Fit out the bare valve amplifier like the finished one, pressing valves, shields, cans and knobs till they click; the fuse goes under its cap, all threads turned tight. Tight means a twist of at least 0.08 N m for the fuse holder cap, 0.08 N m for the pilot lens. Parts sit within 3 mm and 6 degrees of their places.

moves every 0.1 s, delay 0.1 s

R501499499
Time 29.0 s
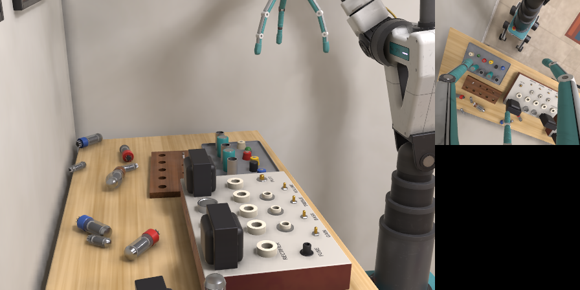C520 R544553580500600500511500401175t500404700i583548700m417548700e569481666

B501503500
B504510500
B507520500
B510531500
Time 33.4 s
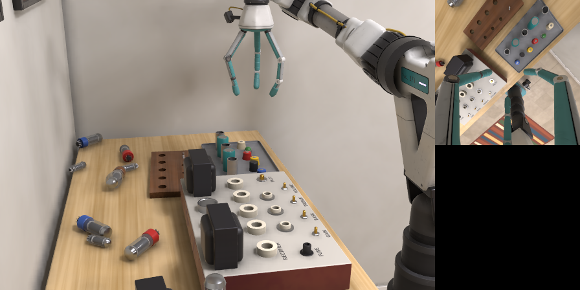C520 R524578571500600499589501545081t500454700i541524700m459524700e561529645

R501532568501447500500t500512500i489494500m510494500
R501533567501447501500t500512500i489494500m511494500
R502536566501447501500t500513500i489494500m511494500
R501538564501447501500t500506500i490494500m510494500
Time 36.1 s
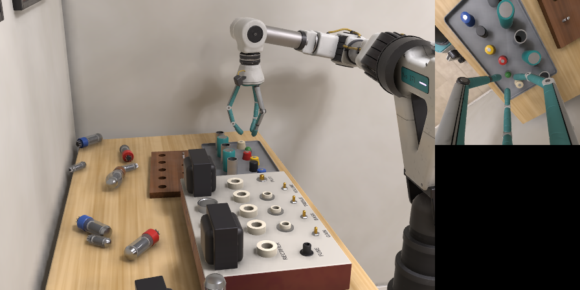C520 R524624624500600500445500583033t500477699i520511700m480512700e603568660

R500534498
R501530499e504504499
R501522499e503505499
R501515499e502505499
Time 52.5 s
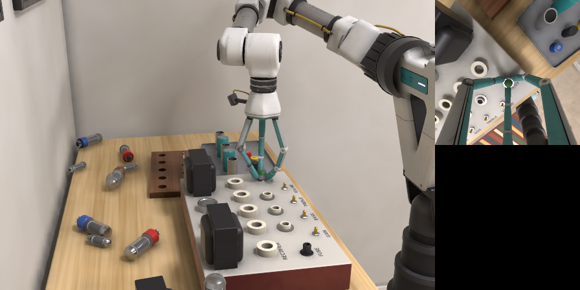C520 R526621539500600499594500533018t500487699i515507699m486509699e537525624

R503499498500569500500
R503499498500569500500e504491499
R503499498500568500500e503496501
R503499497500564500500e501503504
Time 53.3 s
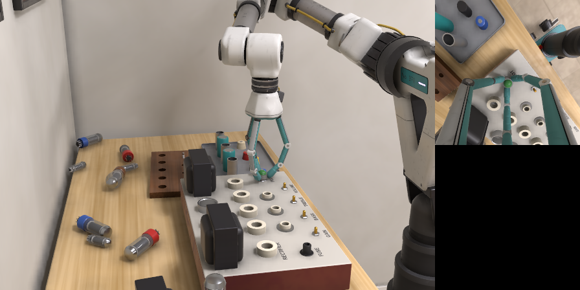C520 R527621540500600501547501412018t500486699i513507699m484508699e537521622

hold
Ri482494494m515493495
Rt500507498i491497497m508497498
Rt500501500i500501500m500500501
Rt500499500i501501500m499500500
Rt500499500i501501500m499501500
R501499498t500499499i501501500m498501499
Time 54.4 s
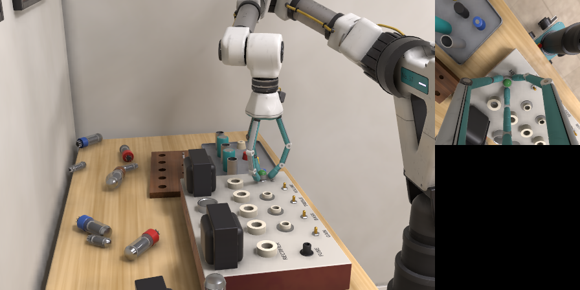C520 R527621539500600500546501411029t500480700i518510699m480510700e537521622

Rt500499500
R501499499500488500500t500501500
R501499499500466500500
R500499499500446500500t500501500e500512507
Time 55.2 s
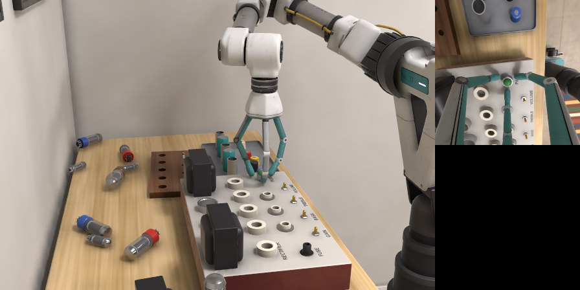C520 R527621539500600500589500455038t500474699i522512699m478512699e536525623

R501499498500431500500e499511504
R501499498500431500500
R502499499500432500500e500509504
R502499498500432500500
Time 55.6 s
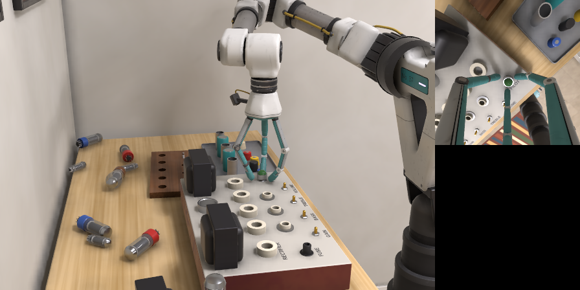C520 R527621539500600500594500535038t500474699i522512699m478512699e535528624

R502499499500432500500e500510505
R502499499500431500500
R502499499500432500500e501507505
R502499499499432500500
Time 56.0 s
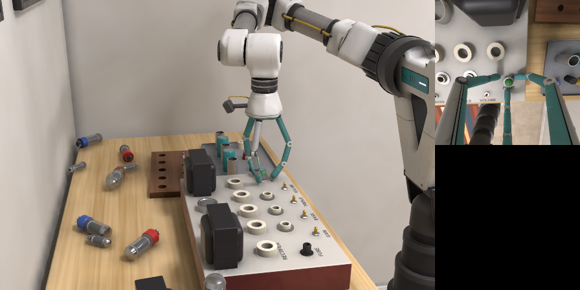C520 R527621538500600500529500596038t500474699i522512699m478512699e535531625

R502499499500432500500
R502499499500431500500e501508506
R502499499500431500500
R501499499500432500500
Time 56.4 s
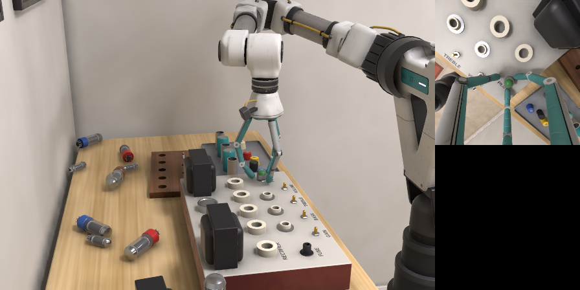C520 R528621538500600500450500586038t500474699i522512699m478512699e534534625

R501499500500432500500e501509505
R501499500500432500500
R502499500500431500500e502507505
R502499500500431500500
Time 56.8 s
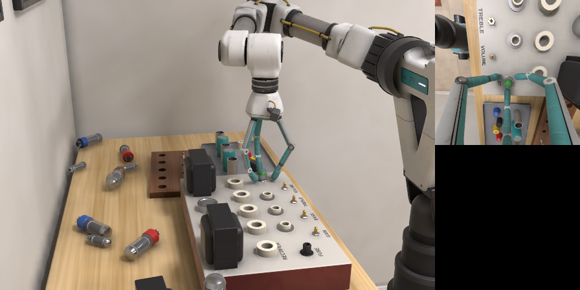C520 R528621539500600500402500522038t500474699i522512699m478512699e534536625

R501499500500432500500e502505505
R501499500500444500500
R501499499500466500500
hold
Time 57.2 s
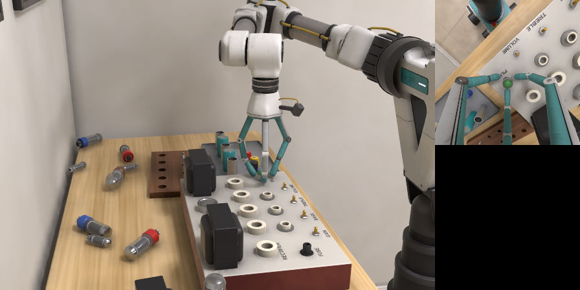C520 R528621539500600500416500446038t500474699i522512699m478512699e534538626

hold
hold
hold
Rt500505500i496498500m504498500
hold
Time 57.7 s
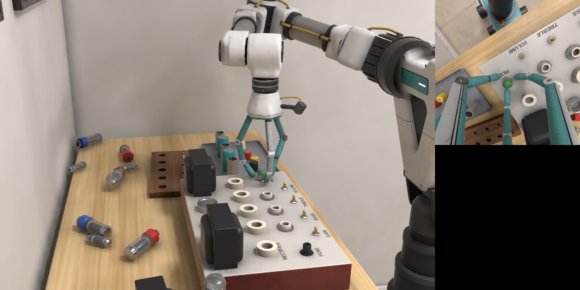C520 R528621539500600500423500436038t500474699i522512699m478512699e534538626

Rt500505500i496498500m504498500
Rt500505500i496498500m504498500
Rt500505500i496498500m504498500
Rt500505500i496498500m501500500
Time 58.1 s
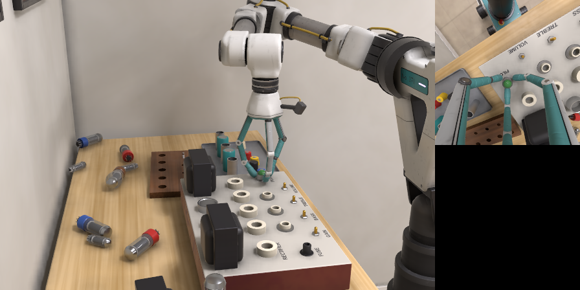C520 R528621539500600500423500436027t500481699i517510699m482510700e534538626

Rt500505500i496498500
Rt500499500i496498500
Rt500501499i499499499m502498499
Rt500506498i494496497m509495497
Rt500511497i489493496m513493496
Rt500510497i489494496
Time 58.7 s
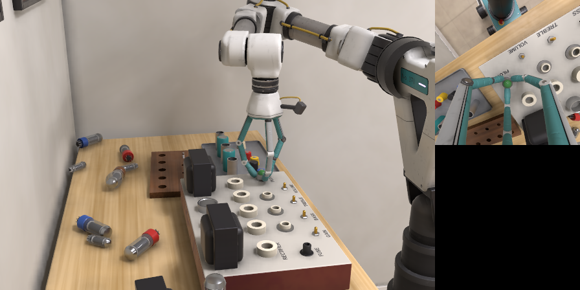C520 R528621539500600500423500436022t500484699i513508699m482510700e534538626

R501498499500512500500
R501498499500533500500i489494496
R501499498500553500500m512493496e504496502
R501499498500564500500
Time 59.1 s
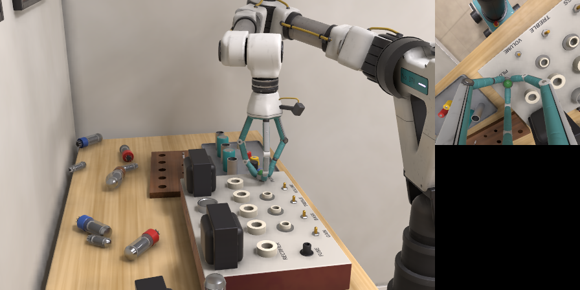C520 R528621539501600500411500455019t500486699i513507699m484510699e534538626

R501499498501567500500i487494495m512492495
R501499498501568500500t500510497i486494495m513491495e502494501
R501499499500568500500
R502498499500568501500t500511496i484493494m515490494
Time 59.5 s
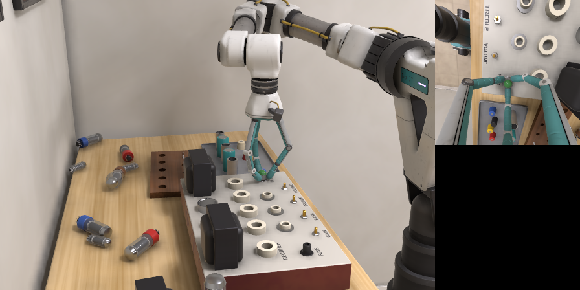C520 R527621538501600500405501533019t500486699i513507699m484510699e534536625

R502499499500568500500e504495502
R502499499500568500500m515489494
R502498499500568500500
R502498499500568500500e504494502
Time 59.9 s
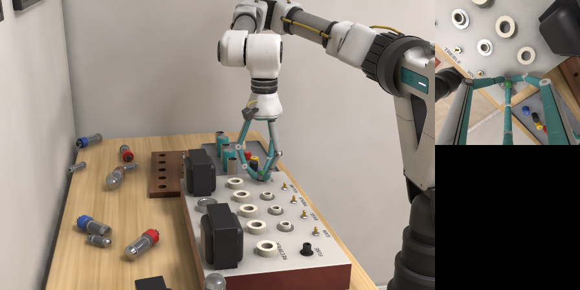C520 R527621538500600500459500591019t500487698i514508699m485511699e534534625

R502498499500568500500
R502498499500568500500e504492500
R502499499500568500500i482494494
R502498499500568499500e504493501
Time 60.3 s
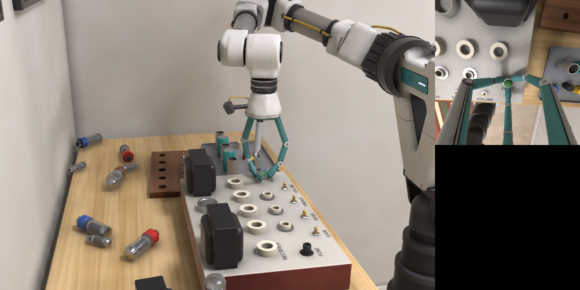C520 R527621539500600500538500592019t500487698i514507699m485510699e535531625

R503498499500568499500
R503498499500568500500i481495494m513489495
R503499498500568500500e504493502
R503499498500568500500
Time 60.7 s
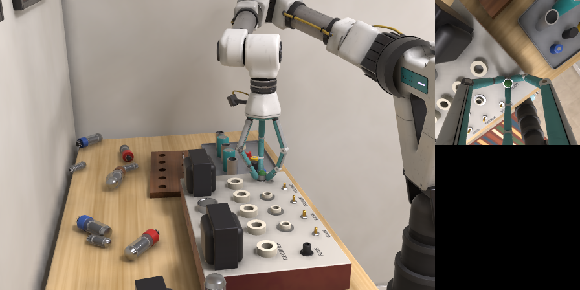C520 R526622539500600500594500535019t500486699i514507699m485510699e536528624

R503498498500569500500e504492500
R503498498500569500500
R503498497500568500500e504491500
R502499497500568500500
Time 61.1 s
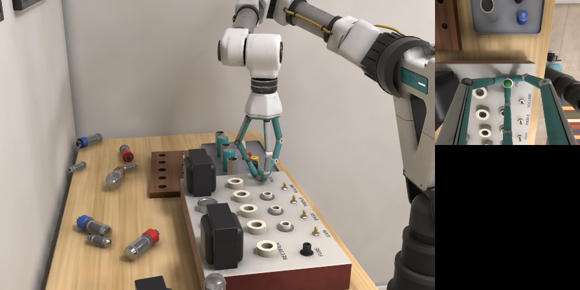C520 R527622540500600500589500455019t500486699i514507699m485509699e536525624

R502498497500556500500t501512496i481495493m514492495
R501498497499534500500
hold
Rt501512496i482496494
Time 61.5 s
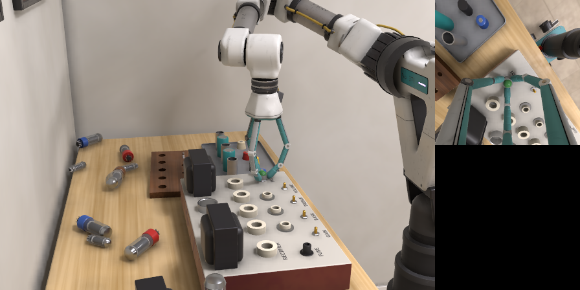C520 R527622540500600500549500413019t500485699i513507699m484509699e537523623

R501498497
R501498497500500500500
hold
Rt501509497i486496495m511494496
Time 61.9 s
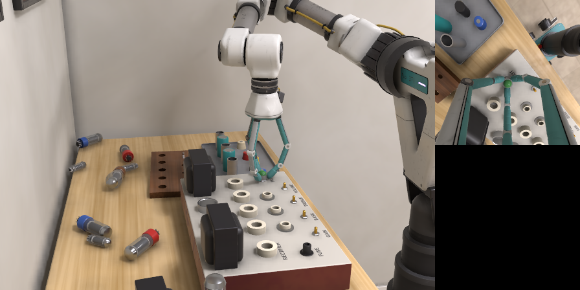C520 R527622540500600500548500412019t500485699i513507699m484509699e537523623

Rt500503499i495499499m504498499
Rt500499500i501500500m499500500
Rt500499500i501501500m499501500
Rt500499500i501502500m498501500
Rt500499500i501502500m498502500
Rt500495500i505504500m495503500
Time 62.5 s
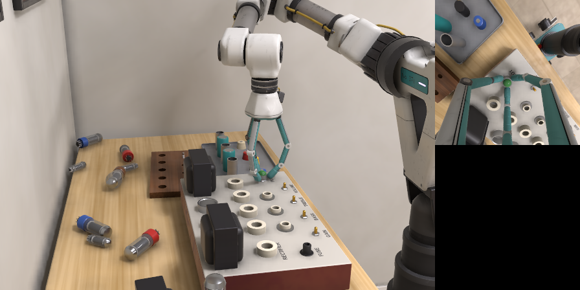C520 R527621539500600500548500412024t500482699i515508699m483509699e537523623

Rt500492500i506504500m496503500
hold
Rt500497500
R501499499500496501500e503499503
